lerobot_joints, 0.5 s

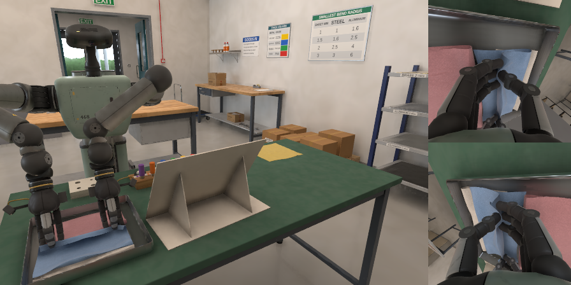R joints 107 32 -124 101 -49 -13 -31, 639 -156 45, 44 7 -90, -89 -12 -44, 0, tips 0 -7 144, 23 3 145, 0 11 147, -23 4 145. L joints 109 2 -125 92 -58 -9 7, 615 12 42, 43 6 -90, 89 12 44, 0, tips 0 6 143, 23 -3 145, 0 -11 147, -23 -4 144. Torso joints 685. Base. Camera 1400 30 537, -88 37 -30, 38 92 0
{"right_j1.pos": 106.8, "right_j2.pos": 31.6, "right_j3.pos": -124.0, "right_j4.pos": 101.3, "right_j5.pos": -49.0, "right_j6.pos": -13.3, "right_j7.pos": -31.0, "right_grip.pos": 0, "right_thumb_x.pos": 0.0, "right_thumb_y.pos": -6.6, "right_thumb_z.pos": 143.7, "right_index_x.pos": 23.0, "right_index_y.pos": 3.2, "right_index_z.pos": 145.0, "right_middle_x.pos": 0.0, "right_middle_y.pos": 10.8, "right_middle_z.pos": 147.3, "right_ring_x.pos": -23.0, "right_ring_y.pos": 3.9, "right_ring_z.pos": 145.0, "left_j1.pos": 108.6, "left_j2.pos": 2.1, "left_j3.pos": -125.5, "left_j4.pos": 92.0, "left_j5.pos": -57.9, "left_j6.pos": -8.6, "left_j7.pos": 6.9, "left_grip.pos": 0, "left_thumb_x.pos": 0.0, "left_thumb_y.pos": 5.9, "left_thumb_z.pos": 143.4, "left_index_x.pos": 23.0, "left_index_y.pos": -2.7, "left_index_z.pos": 144.7, "left_middle_x.pos": 0.0, "left_middle_y.pos": -11.1, "left_middle_z.pos": 147.2, "left_ring_x.pos": -23.0, "left_ring_y.pos": -4.0, "left_ring_z.pos": 144.2, "t1.pos": 684.7, "forward.pos": 0.0, "left.pos": 0.0, "turn_left.pos": 0.0}

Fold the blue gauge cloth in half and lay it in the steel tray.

{"right_j1.pos": 106.9, "right_j2.pos": 32.0, "right_j3.pos": -124.0, "right_j4.pos": 102.2, "right_j5.pos": -49.1, "right_j6.pos": -13.8, "right_j7.pos": -30.6, "right_grip.pos": 0, "right_thumb_x.pos": 0.0, "right_thumb_y.pos": 0.3, "right_thumb_z.pos": 140.5, "right_index_x.pos": 23.0, "right_index_y.pos": 3.4, "right_index_z.pos": 144.6, "right_middle_x.pos": 0.0, "right_middle_y.pos": 3.5, "right_middle_z.pos": 144.5, "right_ring_x.pos": -23.0, "right_ring_y.pos": 3.6, "right_ring_z.pos": 145.0, "left_j1.pos": 108.8, "left_j2.pos": 2.2, "left_j3.pos": -124.7, "left_j4.pos": 94.8, "left_j5.pos": -59.0, "left_j6.pos": -9.7, "left_j7.pos": 9.2, "left_grip.pos": 0, "left_thumb_x.pos": 0.0, "left_thumb_y.pos": 0.5, "left_thumb_z.pos": 141.0, "left_index_x.pos": 23.0, "left_index_y.pos": -3.0, "left_index_z.pos": 144.8, "left_middle_x.pos": 0.0, "left_middle_y.pos": -3.9, "left_middle_z.pos": 145.0, "left_ring_x.pos": -23.0, "left_ring_y.pos": -4.1, "left_ring_z.pos": 144.2, "t1.pos": 684.7, "forward.pos": 0.0, "left.pos": 0.3, "turn_left.pos": 0.0}
